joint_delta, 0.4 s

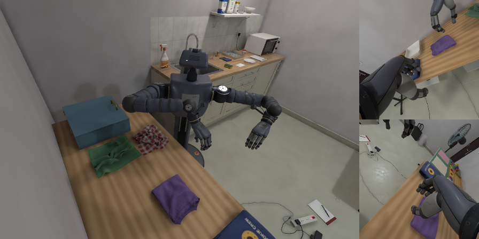R joints 104 26 -84 105 84 -68 38, 501 30 1032, 0 0 -100, 71 71 0, 41, tips 15 19 124, 21 75 125, 4 76 125, -12 75 122, -28 77 109. L joints 80 80 -60 110 109 -59 -16, 501 300 1042, 18 -18 -97, -68 68 -26, 52, tips 15 -13 124, 21 -80 125, 4 -80 125, -12 -81 122, -28 -83 109. Torso joints 599. Base. Camera 1132 -176 1690, -78 9 -62, 5 100 9

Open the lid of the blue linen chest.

R500501500500500500500501t500500500i500500500m500500500r500500500l500500500 L500499500499499500500501t500500500i500500500m500500500r500500500l500500500 B503500353
